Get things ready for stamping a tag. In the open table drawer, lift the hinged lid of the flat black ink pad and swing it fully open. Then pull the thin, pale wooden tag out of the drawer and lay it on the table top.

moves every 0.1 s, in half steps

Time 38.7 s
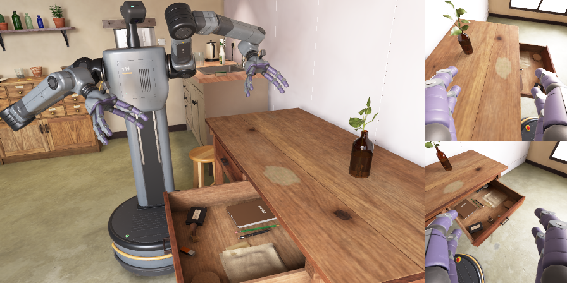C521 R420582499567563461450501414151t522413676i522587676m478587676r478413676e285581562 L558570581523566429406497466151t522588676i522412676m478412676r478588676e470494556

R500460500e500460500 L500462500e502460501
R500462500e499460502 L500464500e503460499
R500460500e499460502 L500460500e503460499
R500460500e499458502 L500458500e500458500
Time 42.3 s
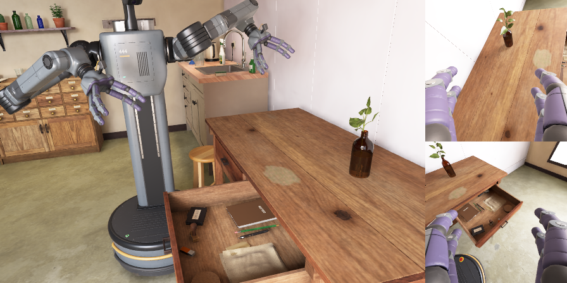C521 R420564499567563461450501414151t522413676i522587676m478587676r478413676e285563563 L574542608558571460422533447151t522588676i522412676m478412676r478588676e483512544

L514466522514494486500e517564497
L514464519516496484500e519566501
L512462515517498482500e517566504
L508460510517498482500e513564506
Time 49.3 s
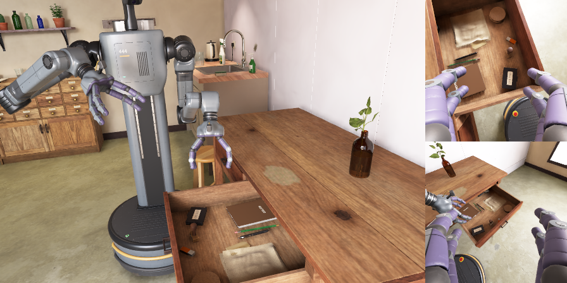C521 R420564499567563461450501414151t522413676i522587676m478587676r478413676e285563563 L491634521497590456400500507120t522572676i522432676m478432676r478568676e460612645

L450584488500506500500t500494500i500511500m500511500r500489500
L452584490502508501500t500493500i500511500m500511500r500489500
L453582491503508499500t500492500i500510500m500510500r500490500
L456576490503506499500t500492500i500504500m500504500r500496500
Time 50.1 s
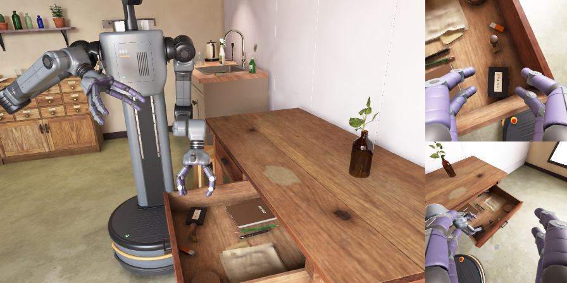C521 R420564499567563461450501414151t522413676i522587676m478587676r478413676e285563563 L476660518494591458401500515086t522558676i522452676m478452676r478548676e456611650

Lt500494500
L500500500
hold
hold
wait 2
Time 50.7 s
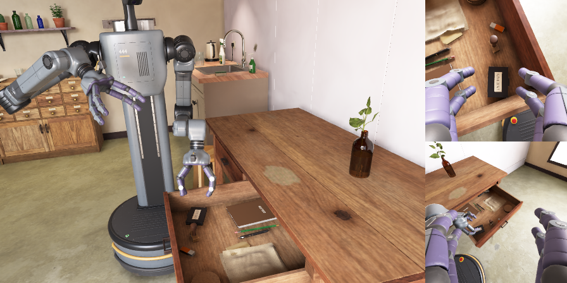C521 R420564499567563461450501414151t522413676i522587676m478587676r478413676e285563563 L476660518494591458401500515088t522554676i522447676m478447676r478553676e456611650

L498520499513500499500
L498540499527500496500
L498548496534500496500
L497552498535500494500
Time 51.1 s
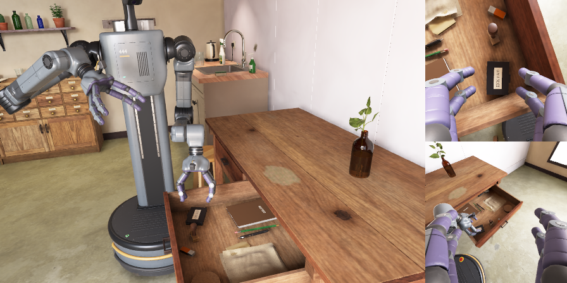C521 R420564499567563461450501414151t522413676i522587676m478587676r478413676e285563563 L476668518496596474401500515088t522554676i522447676m478447676r478553676e457613640

L496552499535500494500e517506432
R499504502 L498552499534500496500
R498524506499500497500 L500550500524500497500
R499550509496500495500 L500548500514500497500
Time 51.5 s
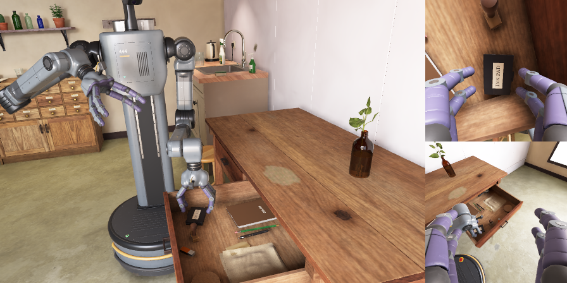C521 R420567500568563461450501414151t522413676i522587676m478587676r478413676e284563564 L475680519499600497401500515088t522554676i522447676m478447676r478553676e460613627

R499576516494500491500 L499540502
R497596519494502491500 L498530499
R496604521495502489500 L500516500500500500500
R498606521493500488500 L500504500
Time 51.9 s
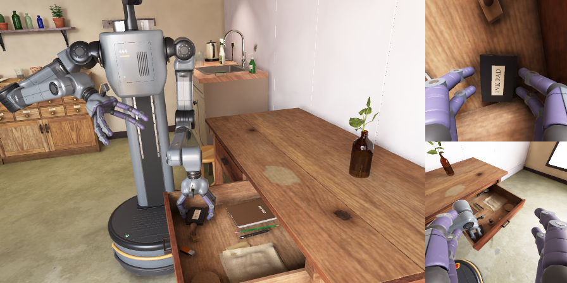C521 R419586503571556458449501414151t522413676i522587676m478587676r478413676e277563576 L475687519500600500401500515088t522554676i522447676m478447676r478553676e460613625

R497608519492500490500 L497502501t500497500i500506500m500505500r500495500
R497608519492502490500 L494506501i500503500m500503500r500497500
R496608521493502488500 L496506502t500499500i500502500m500502500r500498500
R496606521493500488500 L499506502t500495499i500506499m500507499r500493499
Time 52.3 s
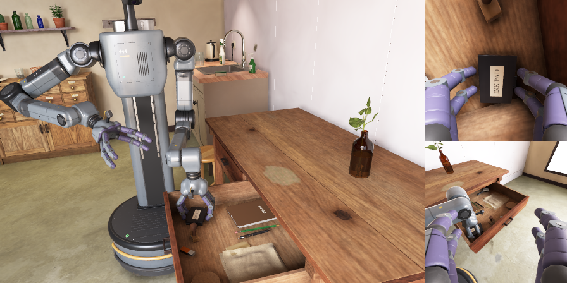C521 R419610508575548455448500414151t522413676i522587676m478587676r478413676e275566585 L474688519500600500401500515082t522552676i522450676m478449676r478551676e460613625

R497606519494500491500 Li500503500m500504500r500496500
R498606518494502491500 Lt500495499i500505497m500505498r500495498
R498604518493502488500 Lt500498500i500502500m500502500r500498500
R496598517495500489500 L500500500t500494500i500508498m500508498r500492498
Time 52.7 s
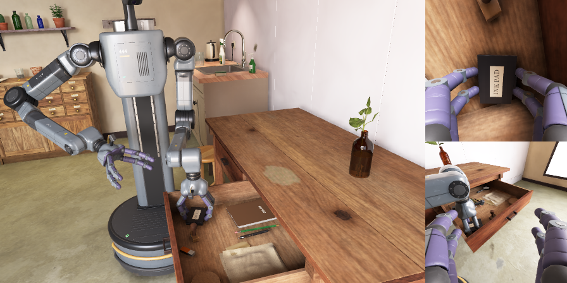C521 R418633512579539452448500415151t522413676i522587676m478587676r478413676e277571587 L474688519500600500401500515072t522546675i522455674m478455675r478545675e460613625

R496578514496500492500 Lt500491499i500512497m500512497r500488497
R498554511496502495500 Lt500491499i500513497m500514497r500486497
R500528507
R501508503500500500500 Lm500511498
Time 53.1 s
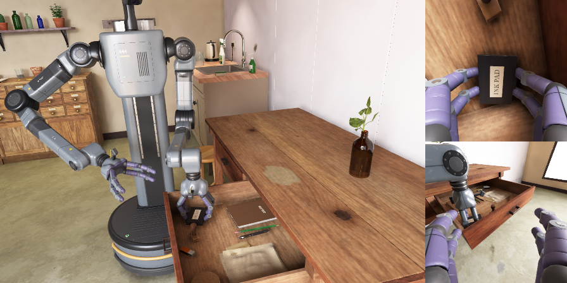C521 R418646514580534450447500415151t522413676i522587676m478587676r478413676e280573584 L474688519500600500401500515067t522544675i522458674m478457674r478544674e460613625

Li500510498r500488498
hold
L501496498t500493499m500510498r500489498
R500498500 L501476496
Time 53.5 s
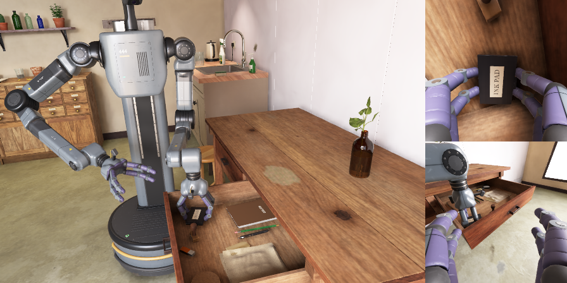C521 R418646514580534451447500415151t522413676i522587676m478587676r478413676e280573584 L474688519500600500401500515067t522544675i522458674m478457674r478544674e460613625

L502452489500502500500
L502428487500508500500i500509498
R503500499 L503412485500512500500
R517506492 L503404485500512500500e513498477
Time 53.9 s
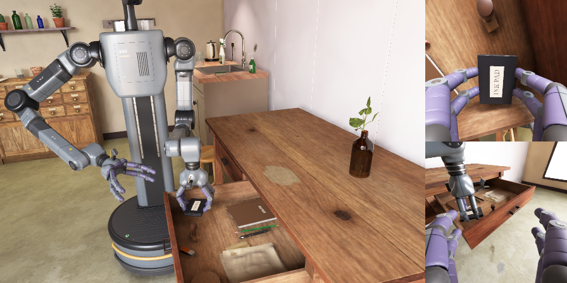C521 R418646514580534451447500415151t522413676i522587676m478587676r478413676e280573584 L475673517500600499402500520067t522544675i522458673m478457674r478544674e460613623

R537514484 L503404485502514501500e516498472
R555520474 L503408485502518501500
R569526469 L504412483502522501500
R574528468 L502428487503520499500i500509499m500509499r500490499
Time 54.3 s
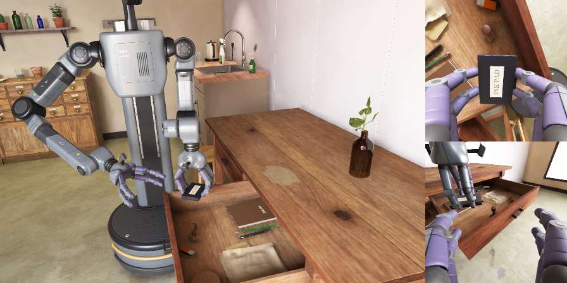C521 R430650509580534451448500415151t522413676i522587676m478587676r478413676e289583580 L475653513499600499406500533067t522544675i522458673m478457674r478544674e463613617

R573526469 L502450489501516498500
R565518471 L502474494500508500500
R554510476
R544502481
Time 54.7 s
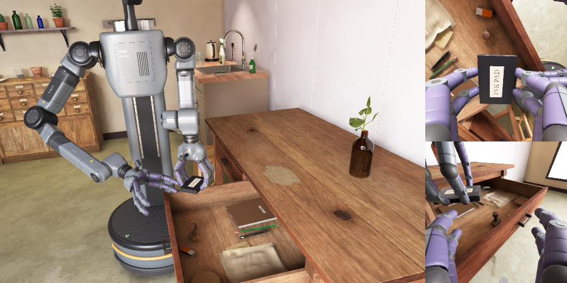C521 R445655502580534451448500415151t522413676i522587676m478587676r478413676e302592576 L476646512500600500408500540067t522544675i522457673m478457674r478544674e465612614

R534496484
R518498491
hold
hold
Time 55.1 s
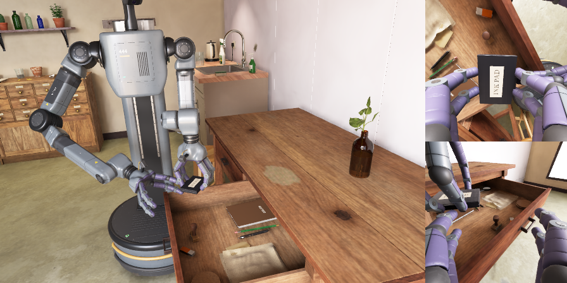C521 R449655500580534451447500415151t522413676i522587676m478587676r478413676e306594575 L476646512500600500408500540067t522544675i522457673m478457674r478544674e465612613

R500498500
hold
R509500497
R515498496
R511492495
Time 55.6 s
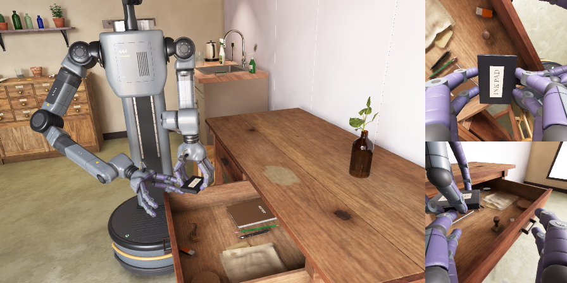C521 R451654500580534451448500415151t522412676i522587676m478587676r478413676e308595575 L476646512500600500408500540067t522544675i522457674m478457674r478543674e465612613

R504488498
R502486497
R502486497 Li500511498m500511498r500490498
hold
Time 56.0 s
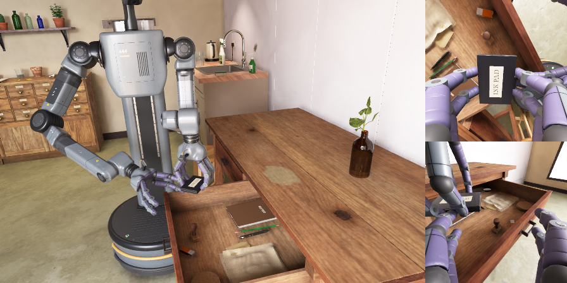C521 R451652499580535451448500415151t521412676i522587676m478587676r478413676e308595575 L476646512500600500408500540067t522543675i522457674m478456674r478543674e465612613

hold
hold
R503492499t502501501 Li500510499m500510499r500491499
R503490499
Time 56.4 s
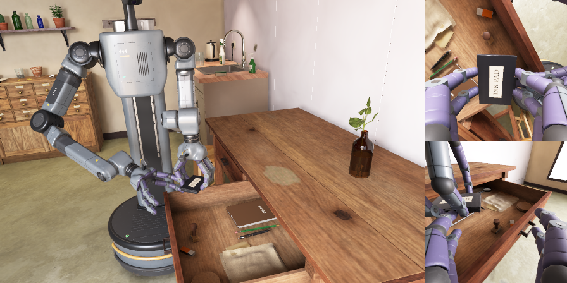C521 R451652499580535451448499415151t521412676i522587676m478587676r478413676e308595575 L476645512500600500408500540067t522543675i522456674m478456674r478543674e465612613

Rt503501500
hold
hold
R503490499
